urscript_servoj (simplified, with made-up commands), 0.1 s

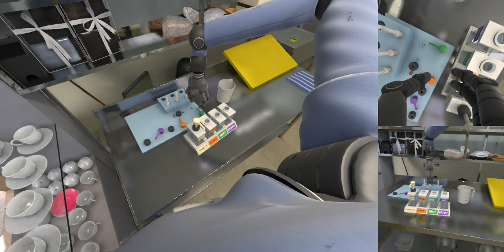R joints 106 50 -120 113 -70 3 -62, 691 -333 191, 0 -1 -100, -85 -52 1, 44, tips 0 -34 177, 15 33 178, -15 33 178. Torso joints 850. Head -24 53. Camera 125 -37 807, 54 -24 -80, -40 -92 0
servoj([1.8580, 0.8782, -2.0988, 1.9642, -1.2297, 0.0469, -1.0740])
rq_move(181)
set_thumb([0.000, -0.034, 0.177])
set_index([0.015, 0.033, 0.178])
set_middle([-0.015, 0.033, 0.178])
set_torso([0.850])
set_head([-0.4108, 0.9293])

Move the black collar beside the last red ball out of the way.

servoj([1.8288, 0.7813, -2.1070, 1.8786, -1.1778, 0.0567, -1.2156])
set_index([0.015, 0.032, 0.178])
set_head([-0.4104, 0.9282])
